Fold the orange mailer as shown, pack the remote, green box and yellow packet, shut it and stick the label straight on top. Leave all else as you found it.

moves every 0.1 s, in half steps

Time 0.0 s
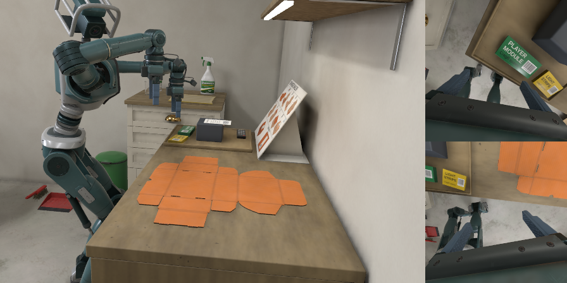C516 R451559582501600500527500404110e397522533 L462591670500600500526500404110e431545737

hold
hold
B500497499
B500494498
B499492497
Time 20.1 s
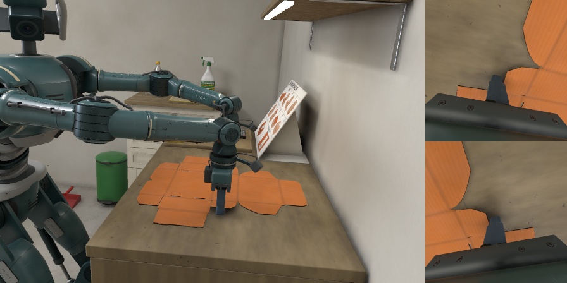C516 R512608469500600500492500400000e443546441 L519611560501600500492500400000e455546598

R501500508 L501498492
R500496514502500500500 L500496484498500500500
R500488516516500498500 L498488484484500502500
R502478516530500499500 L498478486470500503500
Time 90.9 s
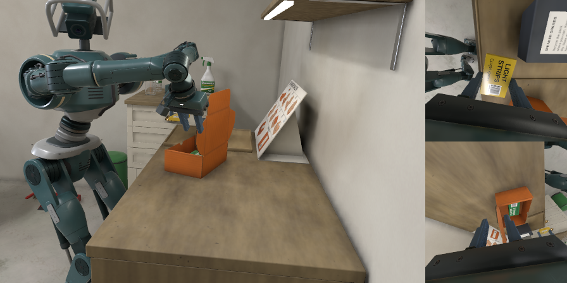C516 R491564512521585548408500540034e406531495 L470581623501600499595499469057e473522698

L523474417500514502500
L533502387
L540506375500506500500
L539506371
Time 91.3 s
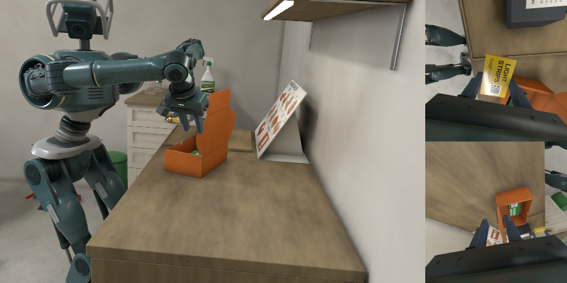C516 R491564512521585548408500540034e406531495 L478581600499600501593501462057e480518677

L539506371498502498500e514500374
L541506370498502498500e502502375
L542508372
L540520377498504498500
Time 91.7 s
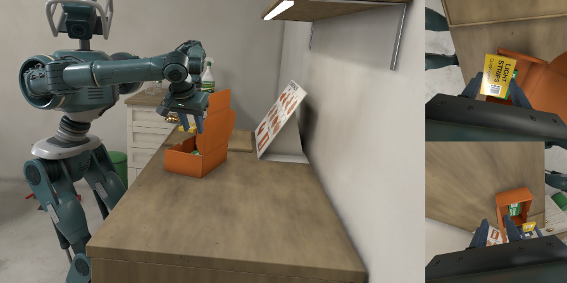C516 R491565512521585548408500540034e406531495 L486582574499600501592501461057e481519651

L537538387
L525576423
L514604462
L507586489
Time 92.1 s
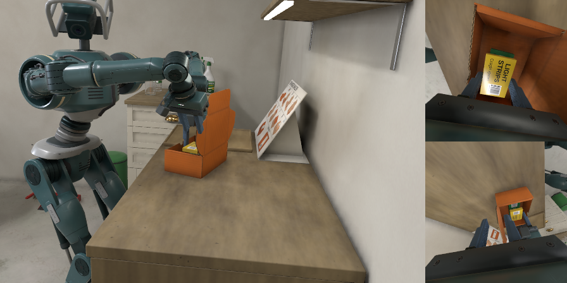C516 R491565512521585548408500540034e406531495 L490598560500600500592500460057e479529633

L504546500
L500514500
hold
hold
L500500500
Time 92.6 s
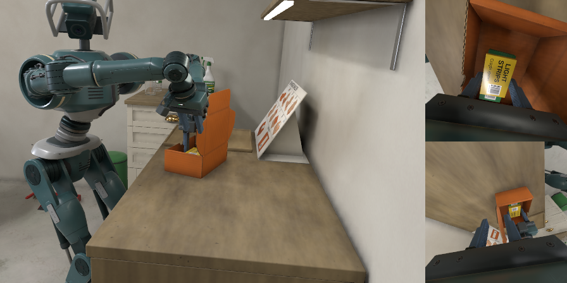C516 R491565512521585548408500540034e406531495 L491601560500600500592500460057e480532633

hold
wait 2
L500500500500500500517
hold
hold
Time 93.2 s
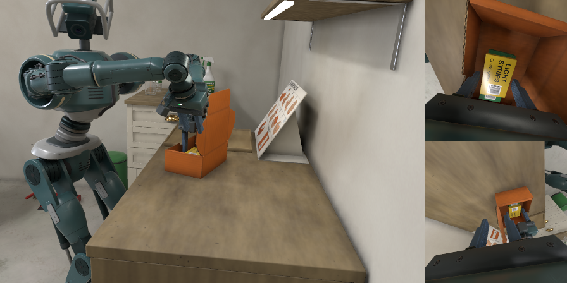C516 R491564512521585548408500540034e406531495 L491601560500600500592500460072e479532633

hold
L500498500
L500460500
L500410502500500500460
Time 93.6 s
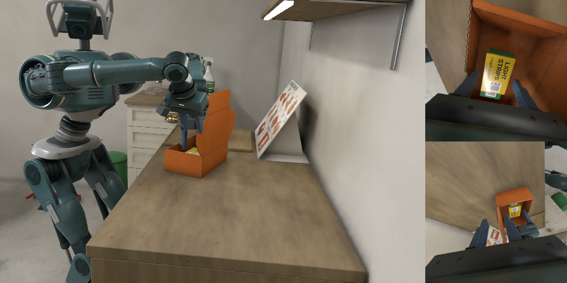C516 R491565512521585548408500540034e406531495 L491596560500600500592500460073e479531633

L510386521494500503500
R500500500 L521394546489500507500
R502500500500500502500 L539416574481500510500
L547438593475500513500
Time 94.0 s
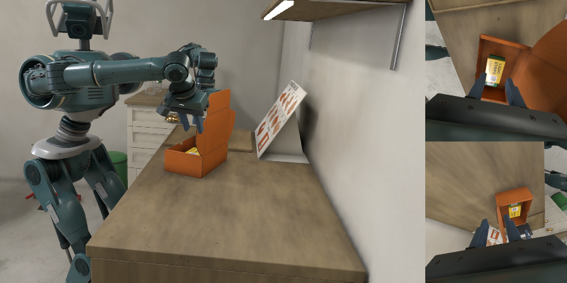C516 R491564511521585549408499540034e406531495 L496575571495599489592500460037e481522646

L552450603473500513500
R500500502 L552454605473500513500e505510628
L561458596471500513500e496516609
R502500500 L574464582468500516500
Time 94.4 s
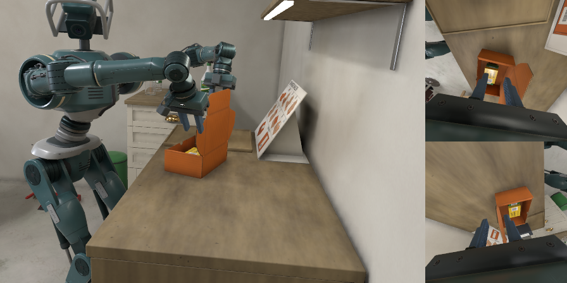C516 R491564512521585549408499540034e406531495 L508566592486594469592500460034e483524673

L591484542468502516500
L604506498470502516500
L580516479479500510500
R500502498 L537512486
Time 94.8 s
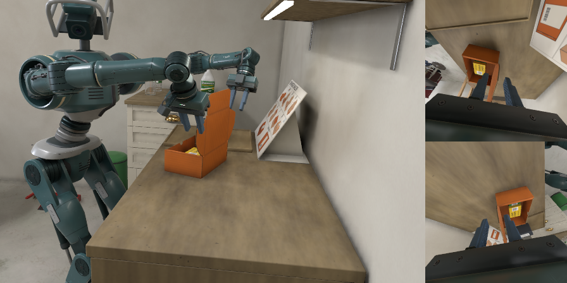C516 R492565511520585549408499540034e407531496 L526566593478585452592502460034e485532671

L506502497498500500500
hold
R500502500 L500502498
R508526513502500502500 L496526482
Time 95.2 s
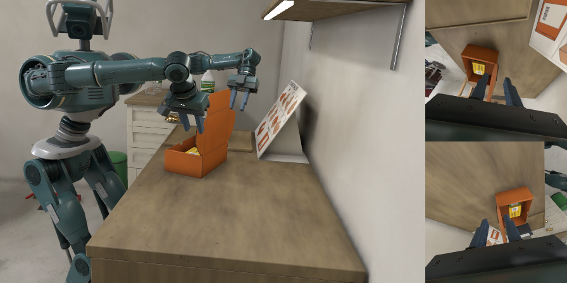C516 R491565512521585549408499540034e407531496 L526567593478585452591501460034e485532671

R516558532502500504500 L488558465500500502500
R518562534 L486562463
R511540523 L491538477
R503512510 L495514493
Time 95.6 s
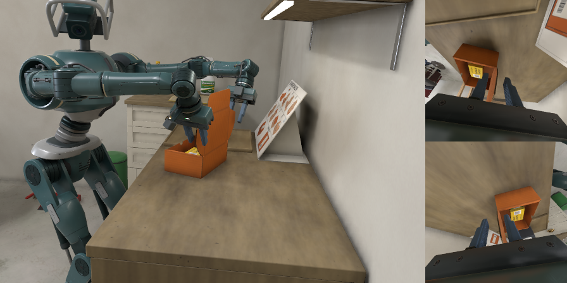C516 R494575518519585549408497540034e409536496 L524577587477585452591502459034e486537668

L498504498
R500500500
R500500500500500500466 L500500500500500502466
hold
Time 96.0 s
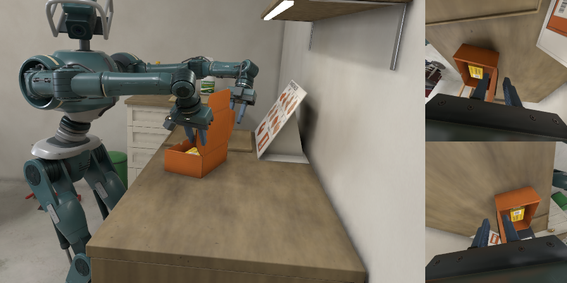C516 R494575518519585549408497540025e409536496 L523577587476584452591503459027e486537668

hold
hold
hold
hold
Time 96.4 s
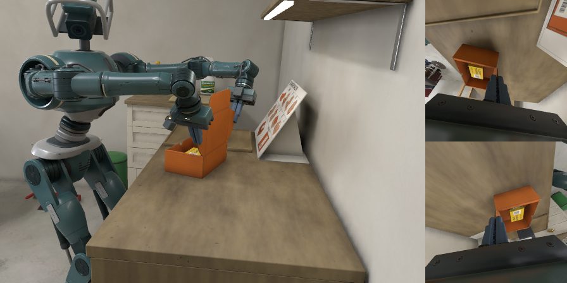C516 R494575518519585549408497540002e409536496 L523577587476584452591503459002e486537668

hold
hold
R492500503498516496500 L494500503500484496500
R485500508497532494500 L485500506499470492500
R479502510497538494500 L479500508499462492500e487482566
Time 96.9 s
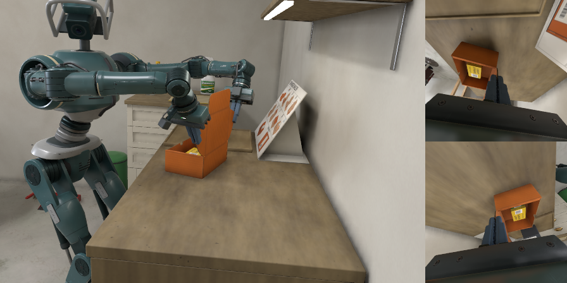C516 R493575518526585546413500550002e403535493 L522577588484585449595500469002e485536674

R481502512500538496500 L479500506500462496500
R483502512500538496500 L482502504498462496500
R483502514500538496500 L480502504498462496500
R486502516500538496500 L480502502498462496500
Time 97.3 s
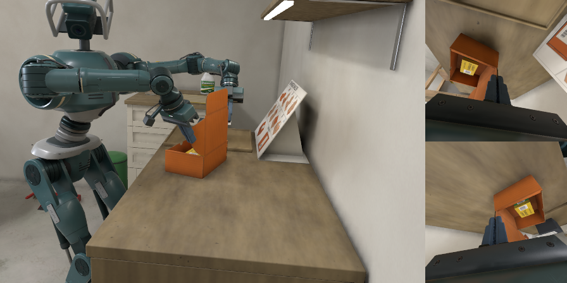C516 R489575521541584536430504571002e393533487 L518577589501584445600496496002e482533684

R486502516500538496500e469476492 L480504500498460496500
R486502516500538496500 L482504498498460496500
R488502518502538496500 L480504498496462496500
R490504517501536494500 L482504498496462496500
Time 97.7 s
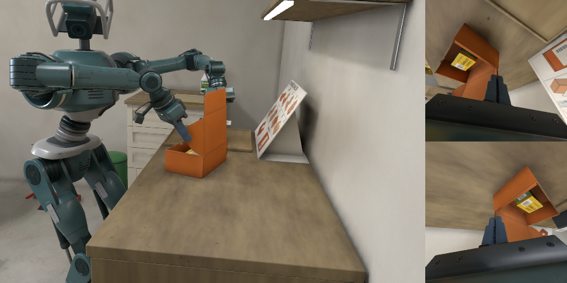C516 R486576524553582522453506588002e387529486 L513577588519582446597494524002e480529689

R490504519501536494500 L481506496496462496500
R490504519501538494500 L481506494494462497500
R490504521501538494500 L481506494494462497500
R492506521501536494500e511482511 L481508492494464497500e504482479
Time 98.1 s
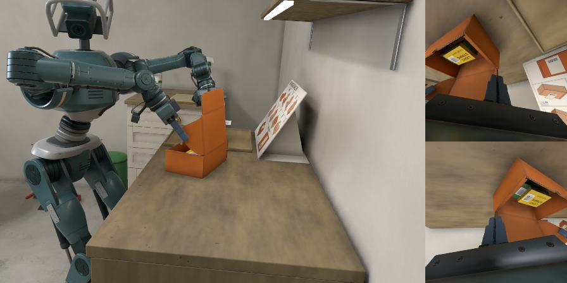C516 R484577528562578507478508597002e386525486 L509578587536578449586492550002e479526689

R494506521503536494500e519486512 L483508490493464495500
R496506521503536492500e523492511 L483508490491464495500
R498506520503536492500e530492515 L483508490492462497500
R498508520503536492500 L484508488490464497500
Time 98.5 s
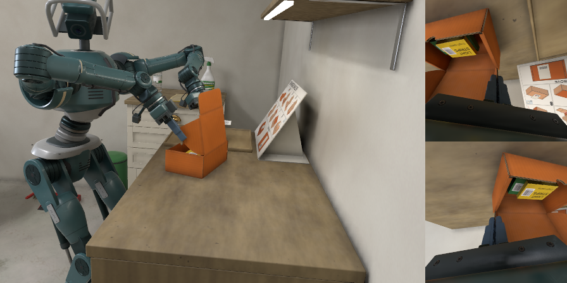C516 R483578532567574491505507600002e390523489 L506579585552574457570493571002e480524683

R500508520505536491500 L484510488489464495500
R500508518505536489500 L486510485487464495500
R502508518505536489500 L486510485487464495500
R504506518505536489500 L486508483488466497500
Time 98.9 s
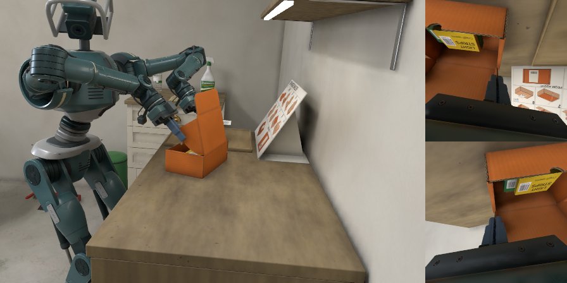C516 R483579536569568476531502595002e399524493 L503581583565568466548497588002e483525672

R504508518505534487500e548500529 L488510485485468496500
R500512514500526484500 L489514489485474490500
R495516511495518478500 L489518495486484482500
R493522507491508473500 L490524499485492474500
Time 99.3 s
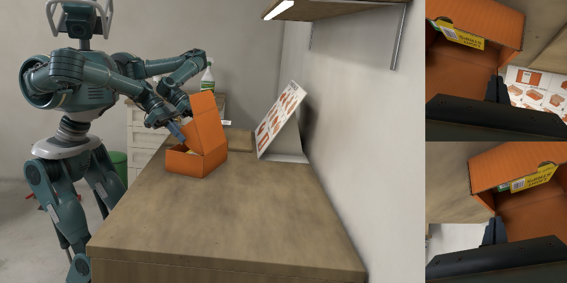C516 R483581539572559462549496587002e408526498 L501583581576559473531504595002e485528662

R493526505486502469500 L490528503484498470500e505526473
R492528503484498468500e526530515 L492530503486502465500e504528467
R492526503485498472500e531510525 L492528503488504467500e499516460
R494516503490498483500e523498522 L496518502494502481500e499504472
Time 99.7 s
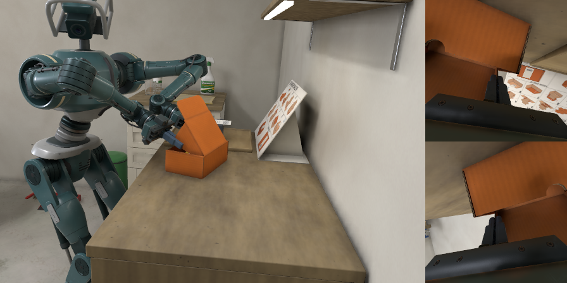C516 R482586539583535457548493587002e413531501 L499588581588535468532507594002e485533656

Re509494511 Le499498488
L500504500500500502500
hold
hold
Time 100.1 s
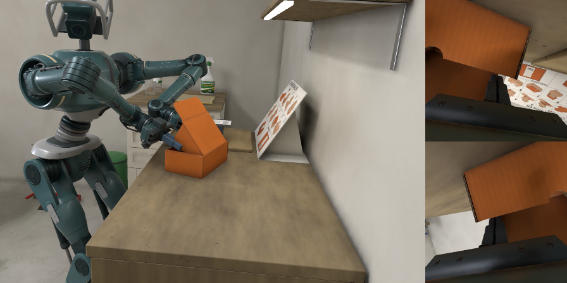C516 R481587539584533457548493588002e414530502 L499588582589532467532507594002e485533654

L500504500500500500524
hold
hold
hold
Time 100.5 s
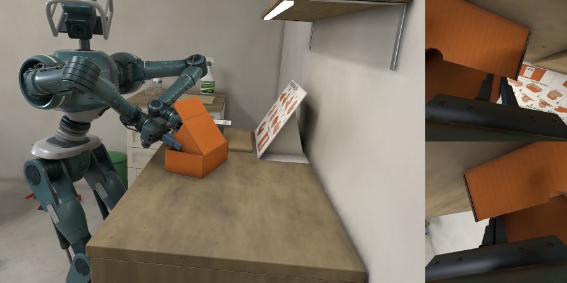C516 R481587539584533457548493588002e414530502 L499589581589532467533507594025e485533654

hold
hold
L496498502504502502500
L481492512518514500500
L464484522534528500500
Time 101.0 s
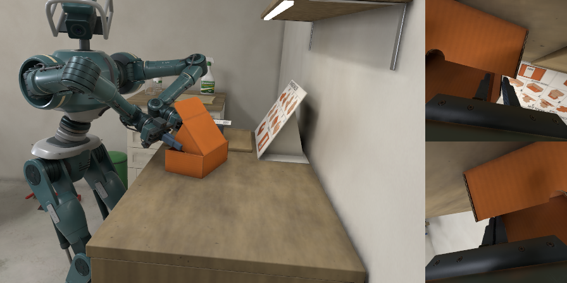C516 R481587540584533457548493588002e414530502 L497588582587534465536502593026e485531655

L465476530544534501500e485430546
L476474533547532503500e478422553
L488470536549528502500
L496466535549528504540
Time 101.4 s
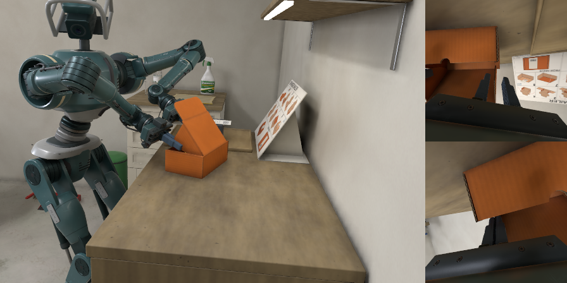C516 R481587540584533457548493588002e414530502 L491583589578548459557474578026e481516666

L504456532547530507540
L509448525547530509540e454440574
L516440518546530511500e457454565
L519434512546532513500
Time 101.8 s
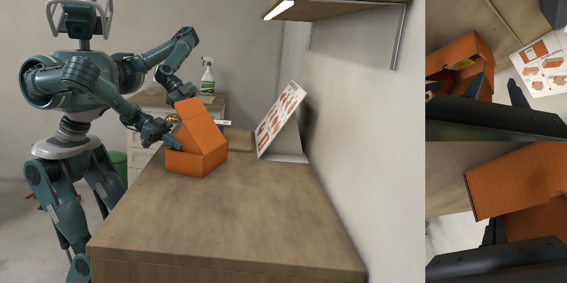C516 R481587540584533457548493588002e414530502 L493572594566565463573456552056e472504681

L521430506544534513500
L517430494542536515500
L516430478540538517500
L514432464538538518500
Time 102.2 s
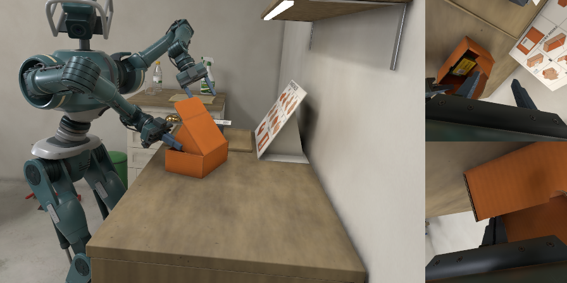C516 R481587540584533457548493588002e414530502 L497557593550581470587454518069e466497683

L510436450538540518500
L505444439537540520500
L495470418532538518500
L483500401528534515500
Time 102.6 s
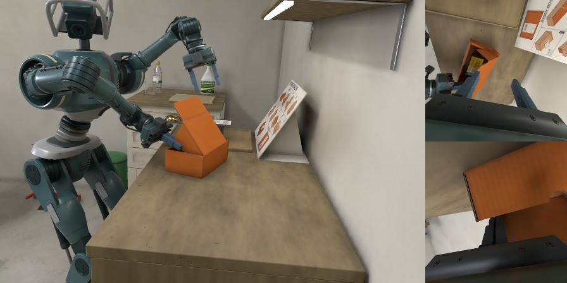C516 R481587540584533457548493588002e414530502 L499546581531593481592466482069e468495665

L473524392525530509500
L472530401521526508500e490520374
L481522438511516505500
L493508477
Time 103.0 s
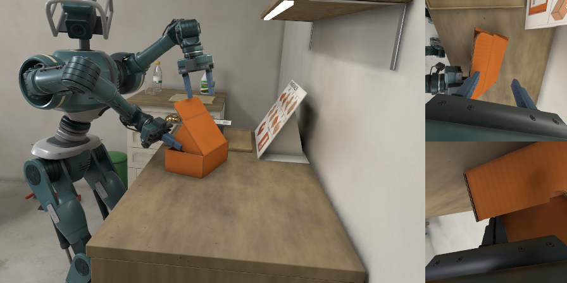C516 R481587540584533457547493588002e414530502 L493551561522597491589476461069e467499640

R502502500 L502500500
hold
hold
hold
L502500500
